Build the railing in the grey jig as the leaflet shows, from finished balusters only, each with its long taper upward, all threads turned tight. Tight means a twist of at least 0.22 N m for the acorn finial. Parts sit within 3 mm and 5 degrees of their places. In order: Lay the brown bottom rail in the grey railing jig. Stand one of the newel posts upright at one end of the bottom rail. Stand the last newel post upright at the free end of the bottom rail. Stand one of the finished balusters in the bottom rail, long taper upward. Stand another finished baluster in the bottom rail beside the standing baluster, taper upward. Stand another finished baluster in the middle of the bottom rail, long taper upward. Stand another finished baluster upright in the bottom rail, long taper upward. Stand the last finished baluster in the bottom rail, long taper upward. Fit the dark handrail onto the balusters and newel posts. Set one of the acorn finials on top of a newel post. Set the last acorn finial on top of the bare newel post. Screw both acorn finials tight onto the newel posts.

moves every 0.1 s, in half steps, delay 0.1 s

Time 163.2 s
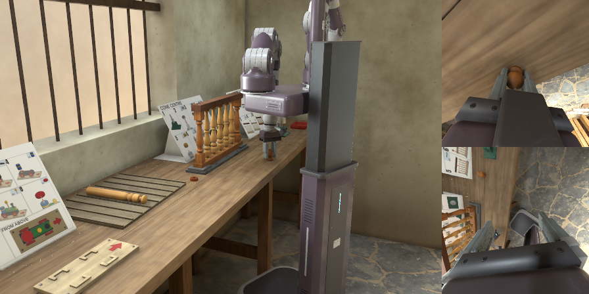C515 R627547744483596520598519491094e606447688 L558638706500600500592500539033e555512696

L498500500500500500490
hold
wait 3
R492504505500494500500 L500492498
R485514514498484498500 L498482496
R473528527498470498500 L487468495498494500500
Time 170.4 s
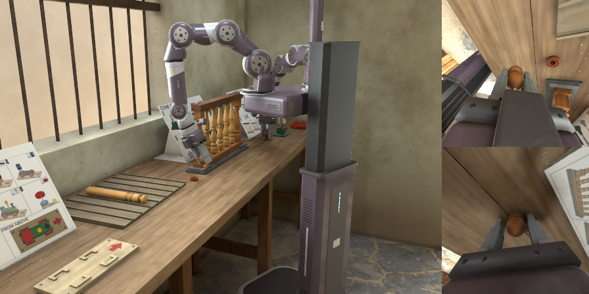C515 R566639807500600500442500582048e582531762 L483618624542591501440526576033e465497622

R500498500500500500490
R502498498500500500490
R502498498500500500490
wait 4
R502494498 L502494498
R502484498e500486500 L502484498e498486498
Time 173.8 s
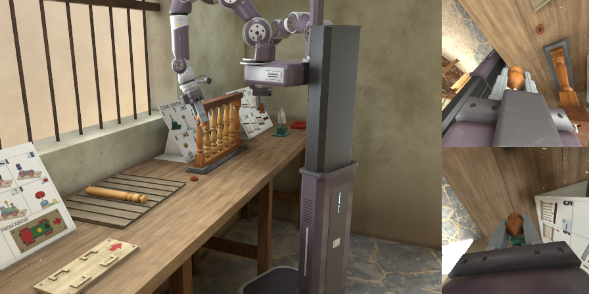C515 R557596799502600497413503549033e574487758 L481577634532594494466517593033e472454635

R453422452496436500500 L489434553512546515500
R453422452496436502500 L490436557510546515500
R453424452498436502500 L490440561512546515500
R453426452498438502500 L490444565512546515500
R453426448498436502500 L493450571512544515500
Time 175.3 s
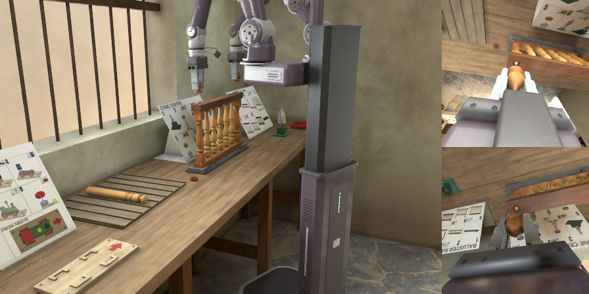C515 R521551761500600500454500411033e560447727 L476551669501600501544499590033e501431650

hold
hold
hold
R502498498
hold
hold
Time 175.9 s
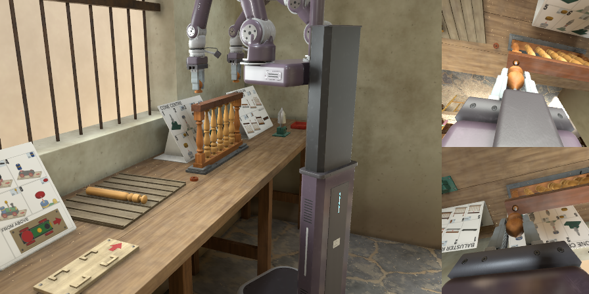C515 R520551761500600500456499410033e560447727 L476551669501600500544499590033e501431650

hold
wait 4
R504506498 L504504500
R504516498500500498500 L504512500500502502500
R506524497 L502522502
R506532495500500498500 L500530502
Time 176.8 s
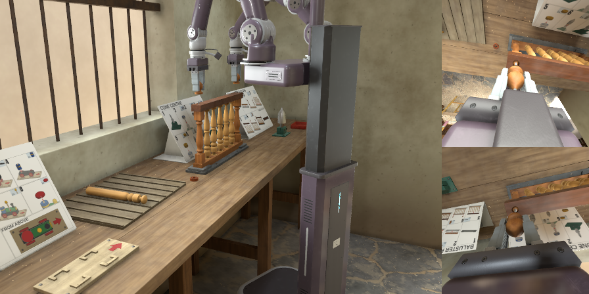C515 R521554761500600499456500410033e559448727 L476553669500600500544500590033e500432651

R506530495 L500528502
R506526495 L502524500
R506520497 L504518500
R502514498 L504514498
R502512498 L504512498
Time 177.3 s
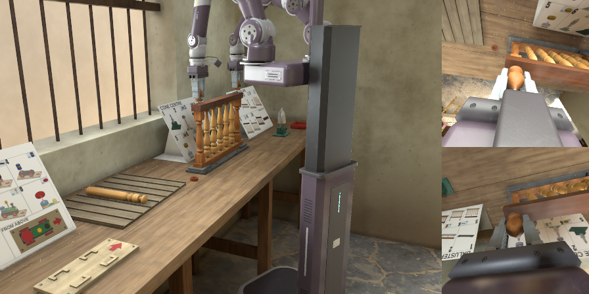C515 R521561760501600499456500410033e557453729 L476561670500600500544500590033e496437654

R502512500 L502510500
R502508500 L502508500
R502506500 L502506500
R502502500502500500500
hold
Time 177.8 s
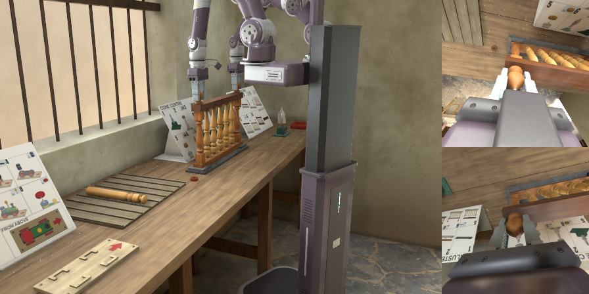C515 R521564760501600499456500410033e556455730 L476563670500600500544500590033e494439656

hold
R502500500502544500504 L502500500500548500504
R502500502502588500500 L502500500500598500500
R502500502502600500500 L502500498500614500500
R504500500502602500500 L502500498500614500500
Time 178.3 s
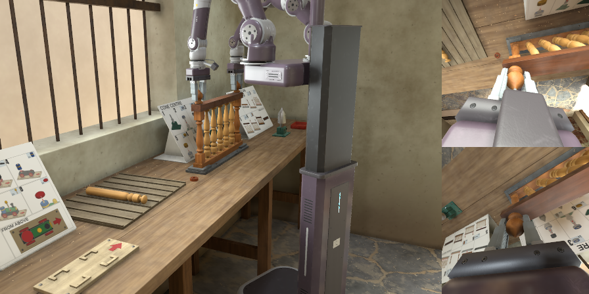C515 R521564760501600499423500437033e556455730 L476563670500600500580500560033e494439656

R504500500504602500500 L502500500500614500500
R504500500502604498500 L502500500498616500500
R504500500502604498500 L502500500498616500500
R504500500502602498500 L502500500500616500500
R504500498500600500500 L502500500500616500500
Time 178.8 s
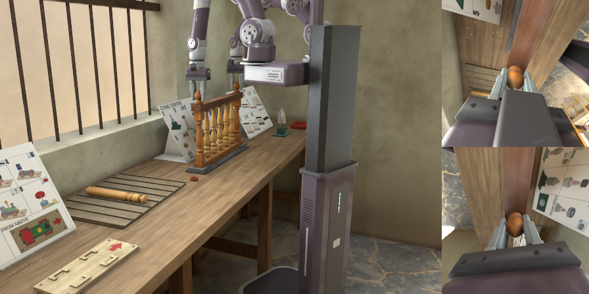C515 R521564760501600500404501530033e556455730 L476563670500600500590500456034e494440656

R502500498500600500500 L502500500500614502500
R502500500502602500500 L502500500500614502500
R502500500502602500500 L502500500500614500500
R502500498500602500500 L502500500500616500500
R502500498502602502500 L502500500500608502500
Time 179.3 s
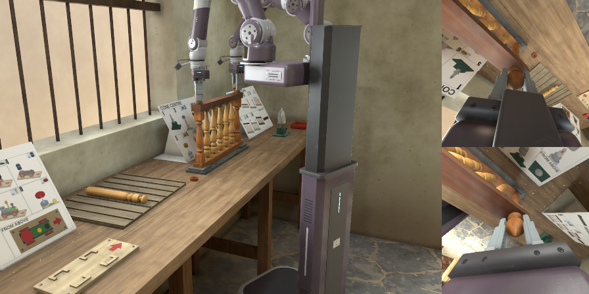C515 R522564760502600500471501596033e556455730 L476563670499600500502500400034e494439656

R502500500502602502500 L502500500500566502500
R502500500502594502500 L502500500500524500500
R502500500502558500500
R502500500502520500500
R502500500502504500500
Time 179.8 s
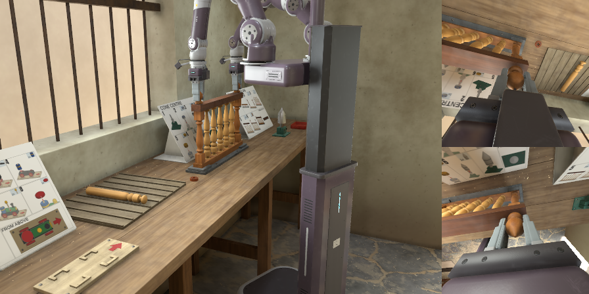C515 R522564760502600499543500590033e556455730 L476563670499600500462500407034e494439656

hold
hold
R502500500502500500512 L502500500500500500511
hold
hold
R502498500
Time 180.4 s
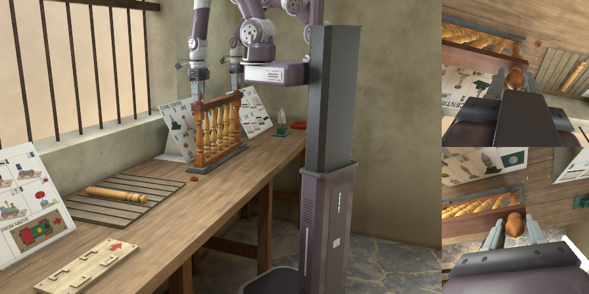C515 R522564760502600500544499590045e556455730 L476563670499600500462500407045e494439656

R502496500500492500500 L504496498500492500500
R502496498500450500500 L504496498500450500500
R502496498498406500500 L502496498500406500500
R502496500498390500500 L502496498500388500500
R502498500500386500500 L502498498500386500500
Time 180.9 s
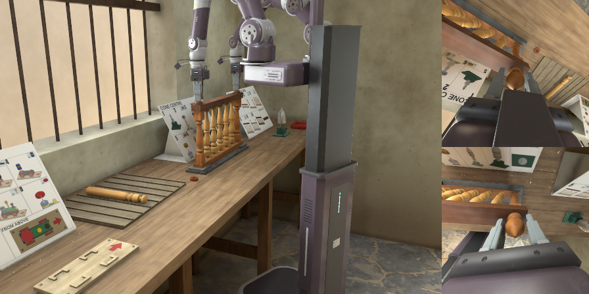C515 R521564760502600500508500600045e556455729 L476563670499600500499500400045e494439656

R502500500500386500500 L502498500502386502500
R502498500498384500500 L502498500502386502500
R504498498498386500500 L504498498500386500500
R502498498500386500500 L504498498500384498500
R502498500500386498500 L502500498502386500500
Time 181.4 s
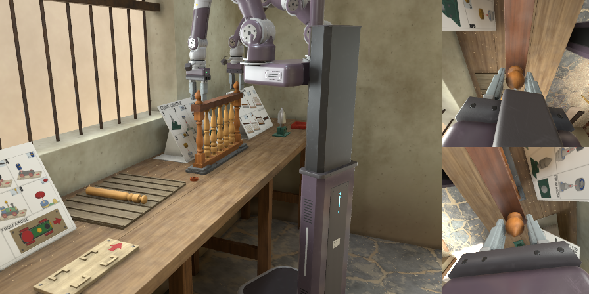C515 R521564760501600500414501552045e556454729 L476562670499600500589500454045e495439655

R502498500498384498500 L502500498502384500500
R502500498498386500500 L502498500500386500500
R502500498498386500500 L502498500500386500500
R502498498500384500500 L504498500502386500500
R502498500500384500500 L504498500502384500500
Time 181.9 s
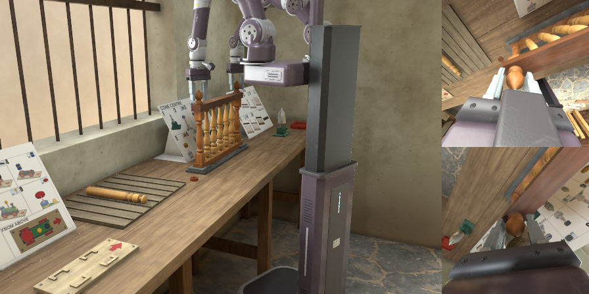C515 R521564760502600500415501447045e556455730 L476563670500600500581500559045e495439655

R504498498498386500500 L502498498500386500500
R502498498498384500500 L502498498500384500500
R502498500500386500500 L502498500502384500500
R502498500500384500500 L502498500502384500500
R504498498500384500500 L502498500502384500500
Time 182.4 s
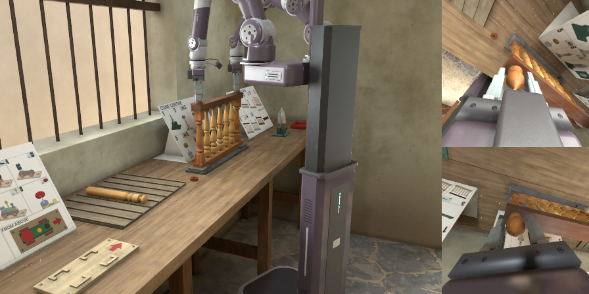C515 R521564760501600499509499400045e556455730 L476562670499600501484499599045e495439655

R504498498500386500500 L504500500500386500500
R502498498500386500500 L504500500500386500500
R502498500500384500500e492498505 L502498500502384502500e502502502
R504498500500386498500 L500498500502386502500
R504500500500384498500 L502498500500386500500
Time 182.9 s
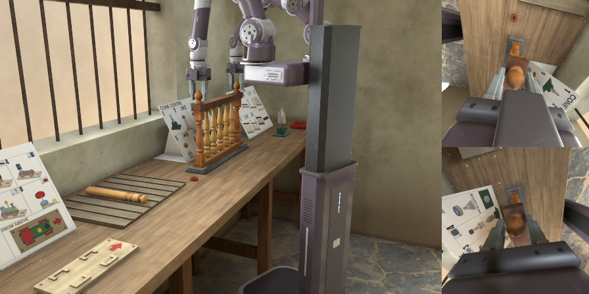C515 R521563760502600500593498464045e556454730 L476563670499600501404499529045e495439655

R502500500498384500500 L502498498500386500500
R502498498498392500493 L502498498502392500493
R502498498500434500500 L502498500502432500500
R502498500500478500493 L502498500500478500493
hold
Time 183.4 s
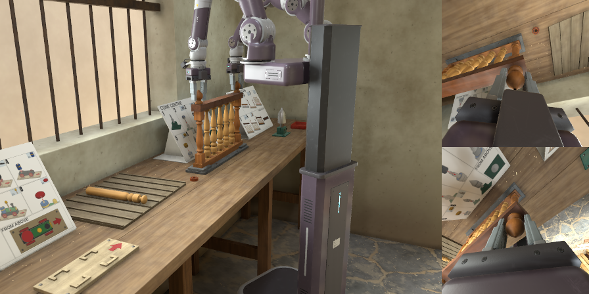C515 R522564760503600500584498555038e556454730 L476563670499600500420499440038e495440655

R502498500500502502493 L502498498500500500493
hold
R502498498500508500493 L502498500500508502493
R502498498500548500504 L504498500500550502504
R502498498500592502500 L504498498498594500500
